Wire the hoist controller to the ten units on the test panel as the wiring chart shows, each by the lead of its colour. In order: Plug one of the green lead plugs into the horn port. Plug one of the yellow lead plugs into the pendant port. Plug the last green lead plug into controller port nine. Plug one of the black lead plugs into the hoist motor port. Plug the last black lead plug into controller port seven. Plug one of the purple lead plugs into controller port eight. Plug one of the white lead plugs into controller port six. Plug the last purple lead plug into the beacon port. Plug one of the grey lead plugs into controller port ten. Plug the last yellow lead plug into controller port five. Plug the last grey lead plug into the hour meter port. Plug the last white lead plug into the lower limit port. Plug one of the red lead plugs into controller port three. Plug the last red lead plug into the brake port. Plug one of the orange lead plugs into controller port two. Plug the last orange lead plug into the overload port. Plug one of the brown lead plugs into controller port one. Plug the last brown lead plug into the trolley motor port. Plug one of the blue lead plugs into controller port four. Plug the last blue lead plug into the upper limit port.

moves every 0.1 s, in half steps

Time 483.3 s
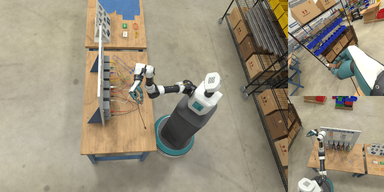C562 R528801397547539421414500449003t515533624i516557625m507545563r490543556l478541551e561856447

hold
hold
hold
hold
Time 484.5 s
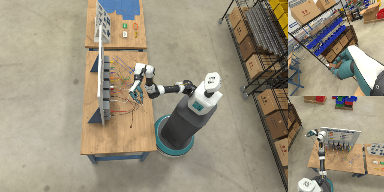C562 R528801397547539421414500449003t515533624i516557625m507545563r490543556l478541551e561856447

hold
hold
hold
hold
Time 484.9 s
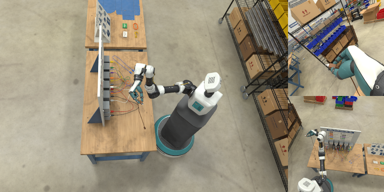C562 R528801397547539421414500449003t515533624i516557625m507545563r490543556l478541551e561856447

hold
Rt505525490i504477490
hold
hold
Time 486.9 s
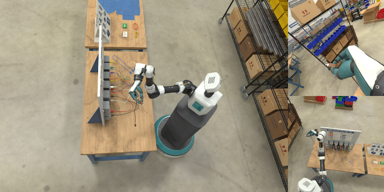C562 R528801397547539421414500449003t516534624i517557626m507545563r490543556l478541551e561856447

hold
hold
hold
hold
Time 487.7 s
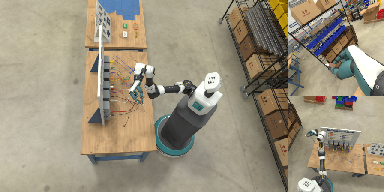C562 R528801397547539421414500449003t516534624i517557626m507545563r490543556l478541551e561856447

hold
hold
hold
hold
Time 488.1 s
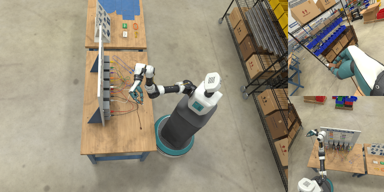C562 R528801397547539421414500449003t516534624i517557626m507545563r490543556l478541551e561856447

hold
hold
hold
hold
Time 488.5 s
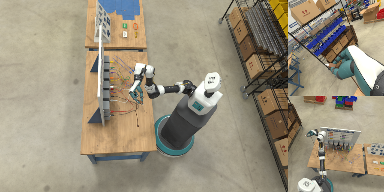C562 R528801397547539421414500449003t516534624i517557626m507545563r490543556l478541551e561856447

hold
hold
hold
hold
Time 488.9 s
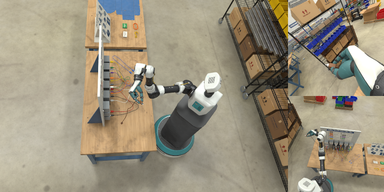C562 R528801397547539421414500449003t516534624i517557626m507545563r490543556l478541551e561856447

hold
hold
hold
hold
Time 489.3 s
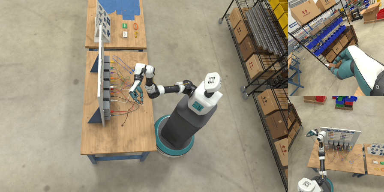C562 R528801397547539421414500449003t516534624i517557626m507545563r490543556l478541551e561856447

hold
hold
hold
hold
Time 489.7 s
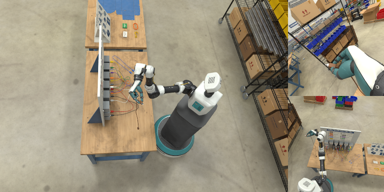C562 R528801397547539421414500449003t516534624i517557626m507545563r490543556l478541551e561856447

hold
hold
hold
hold
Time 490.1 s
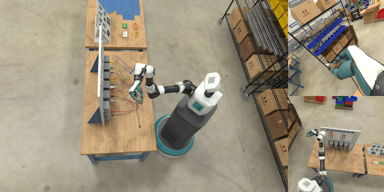C562 R528801397547539421414500449003t516534624i517557626m507545563r490543556l478541551e561856447

hold
hold
hold
hold
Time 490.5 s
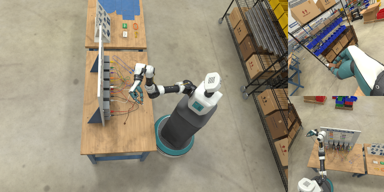C562 R528801397547539421414500449003t516534624i517557626m507545563r490543556l478541551e561856447

hold
hold
hold
hold
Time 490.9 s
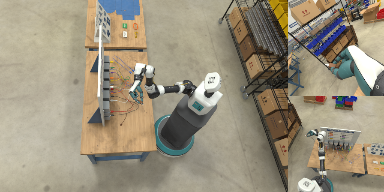C562 R528801397547539421414500449003t516534624i517557626m507545563r490543556l478541551e561856447

hold
hold
hold
hold
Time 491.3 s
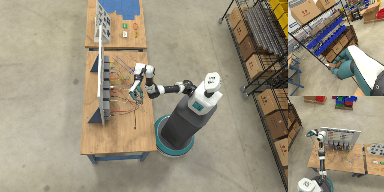C562 R528801397547539421414500449003t516534624i517557626m507545563r490543556l478541551e561856447

hold
hold
hold
hold
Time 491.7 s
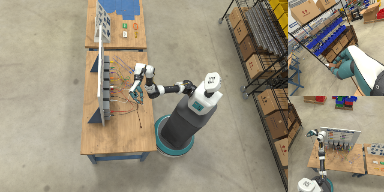C562 R528801397547539421414500449003t516534624i517557626m507545563r490543556l478541551e561856447

hold
hold
hold
hold
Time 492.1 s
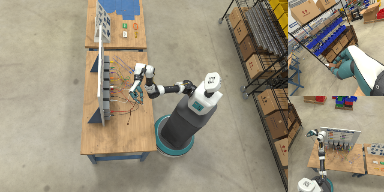C562 R528801397547539421414500449003t516534624i517557626m507545563r490543556l478541551e561856447

hold
hold
hold
hold
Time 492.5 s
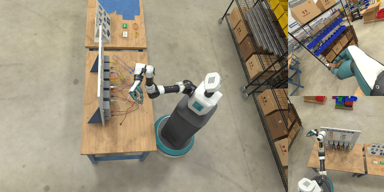C562 R528801397547539421414500449003t516534624i517557626m507545563r490543556l478541551e561856447

hold
hold
hold
hold
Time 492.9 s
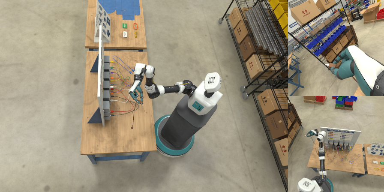C562 R528801397547539421414500449003t516534624i517557626m507545563r490543556l478541551e561856447

hold
hold
hold
hold
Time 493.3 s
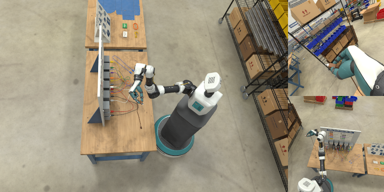C562 R528801397547539421414500449003t516534624i517557626m507545563r490543556l478541551e561856447

hold
hold
hold
hold
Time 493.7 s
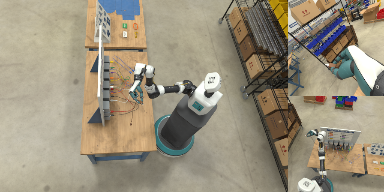C562 R528801397547539421414500449003t516534624i517557626m507545563r490543556l478541551e561856447

hold
hold
hold
hold
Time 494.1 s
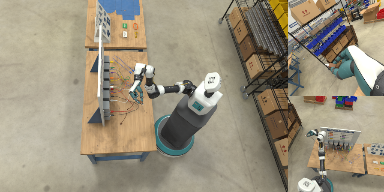C562 R528801397547539421414500449003t516534624i517557626m507545563r490543556l478541551e561856447

hold
hold
Rt505524491
hold
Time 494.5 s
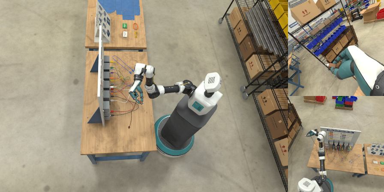C562 R528801397547539421414500449003t516534624i517557626m507545563r490543556l478541551e561856447

hold
hold
hold
hold
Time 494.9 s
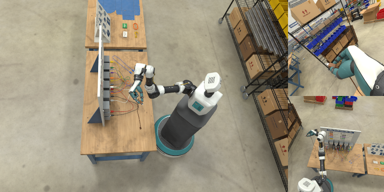C562 R528801397547539421414500449003t518533624i517557626m507545563r490543556l478541551e561856447

hold
Rt502524490
hold
hold
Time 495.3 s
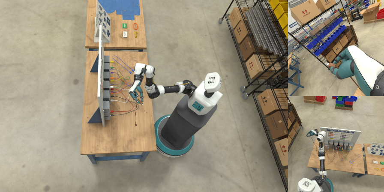C562 R528801397547539421414500449003t518534624i517557626m507545563r490543556l478541551e561856447

hold
hold
hold
Rt501523490
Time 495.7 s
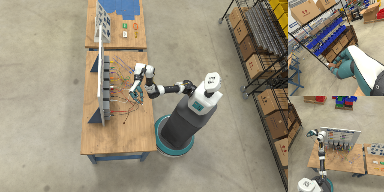C562 R528801397547539421414500449003t518534624i517557626m507545563r490543556l478541551e561856447

hold
hold
hold
hold
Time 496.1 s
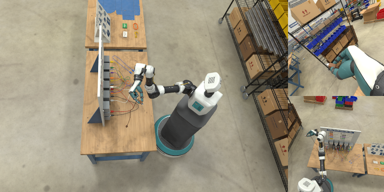C562 R528801397547539421414500449003t517534624i517557626m507545563r490543556l478541551e561856447

hold
hold
hold
hold
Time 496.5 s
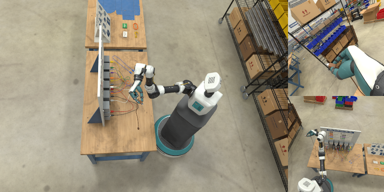C562 R528801397547539421414500449003t517534623i517557626m507545563r490543556l478541551e561856447

hold
hold
hold
hold
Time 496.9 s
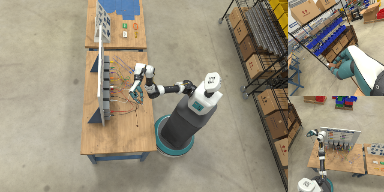C562 R528801397547539421414500449003t517534623i517557626m507545563r490543556l478541551e561856447

hold
hold
hold
Rt501523491
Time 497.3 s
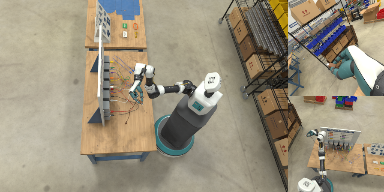C562 R528801397547539421414500449003t517534623i517557626m507545563r490543556l478541551e561856447

hold
hold
hold
hold
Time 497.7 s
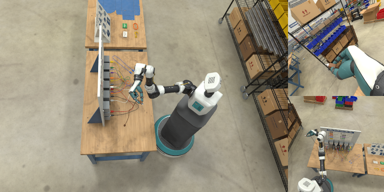C562 R528801397547539421414500449003t516534623i517557626m507545563r490543556l478541551e561856447

hold
hold
hold
hold
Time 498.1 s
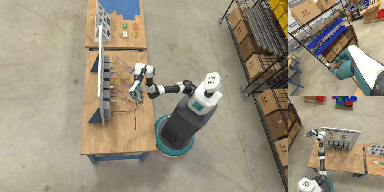C562 R528801397547539421414500449003t516534623i517557626m507545563r490543556l478541551e561856447

hold
hold
hold
hold
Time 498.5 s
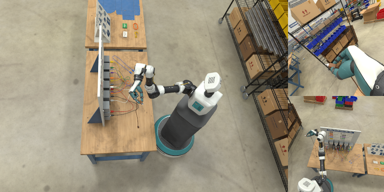C562 R528801397547539421414500449003t516534623i517557626m507545563r490543556l478541551e561856447

hold
hold
hold
hold
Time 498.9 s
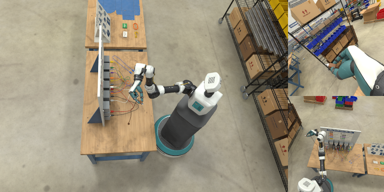C562 R528801397547539421414500449003t516534623i517557626m507545563r490543556l478541551e561856447

hold
hold
hold
hold
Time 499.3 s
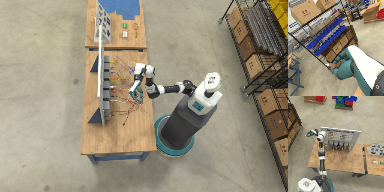C562 R528801397547539421414500449003t516534623i517557626m507545563r490543556l478541551e561856447

hold
hold
hold
hold
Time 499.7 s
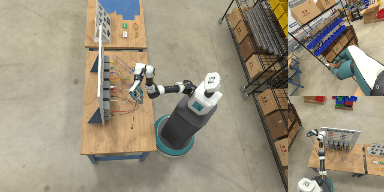C562 R528801397547539421414500449003t516534623i517557626m507545563r490543556l478541551e561856447

hold
hold
hold
hold
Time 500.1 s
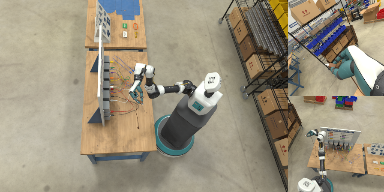C562 R528801397547539421414500449003t516534623i517557626m507545563r490543556l478541551e561856447

hold
hold
hold
hold
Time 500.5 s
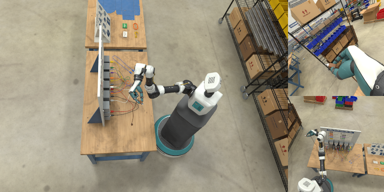C562 R528801397547539421414500449003t516534623i517557626m507545563r490543556l478541551e561856447

hold
hold
hold
hold
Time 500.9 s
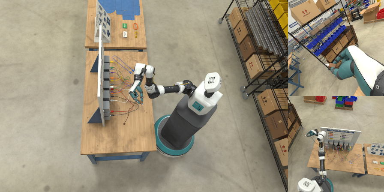C562 R528801397547539421414500449003t516534623i517557626m507545563r490543556l478541551e561856447

hold
Ri504474488
hold
hold
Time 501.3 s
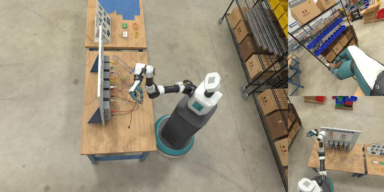C562 R528801397547539421414500449003t516533624i516557626m507545563r490543556l478541551e561856447

hold
hold
hold
hold
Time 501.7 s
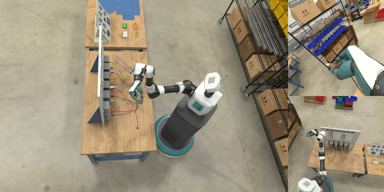C562 R528801397547539421414500449003t516533624i516557626m507545563r490543556l478541551e561856447

hold
hold
hold
hold
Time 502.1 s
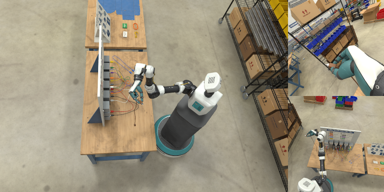C562 R528801397547539421414500449003t516533624i516557626m507545563r490543556l478541551e561856447

hold
Rt501522492
hold
hold
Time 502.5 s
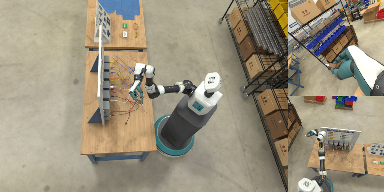C562 R528801397547539421414500449003t515533624i516557626m507545563r490543556l478541551e561856447

hold
Rt503524491
hold
hold
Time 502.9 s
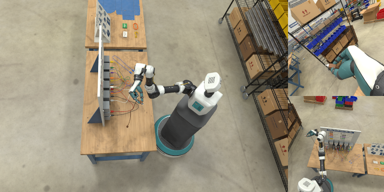C562 R528801397547539421414500449003t515532624i516556625m507545563r490543556l478541551e561856447

hold
hold
hold
hold
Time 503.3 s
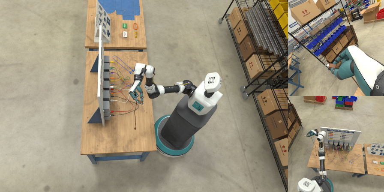C562 R528801397547539421414500449003t515532624i516556625m507545563r490543556l478541551e561856447

hold
hold
hold
hold
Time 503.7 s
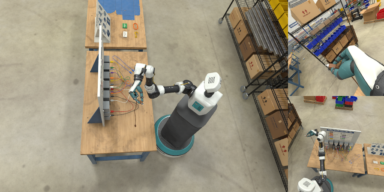C562 R528801397547539421414500449003t515532624i516556625m507545563r490543556l478541551e561856447

hold
hold
hold
hold
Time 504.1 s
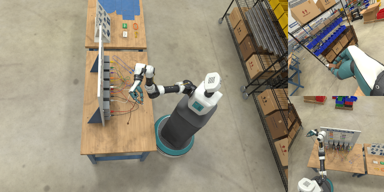C562 R528801397547539421414500449003t515532624i516556625m507545563r490543556l478541551e561856447

hold
hold
hold
hold
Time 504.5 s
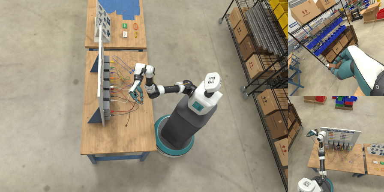C562 R528801397547539421414500449003t515532624i516556625m507545563r490543556l478541551e561856447

hold
hold
hold
hold
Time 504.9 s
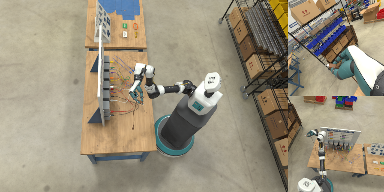C562 R528801397547539421414500449003t515532624i516556625m507545563r490543556l478541551e561856447

hold
Rt504525490i504476488
hold
hold
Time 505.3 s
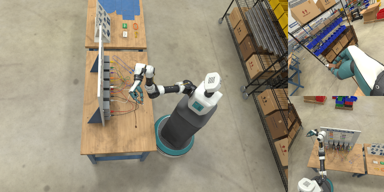C562 R528801397547539421414500449003t515533624i518556625m507545563r490543556l478541551e561856447

hold
hold
hold
Rt505524490i503476488
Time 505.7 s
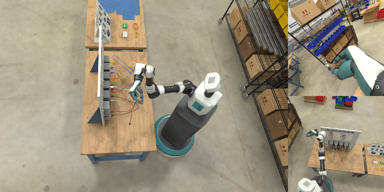C562 R528801397547539421414500449003t515533624i518556626m507545563r490543556l478541551e561856447

hold
hold
hold
hold
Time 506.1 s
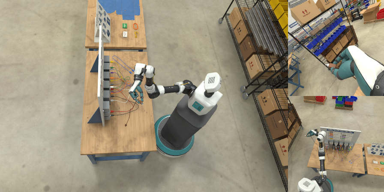C562 R528801397547539421414500449003t516533624i516556625m507545563r490543556l478541551e561856447

hold
hold
hold
hold
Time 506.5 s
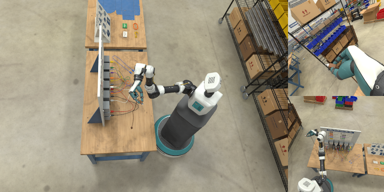C562 R528801397547539421414500449003t516533624i516556625m507545563r490543556l478541551e561856447

hold
hold
hold
hold
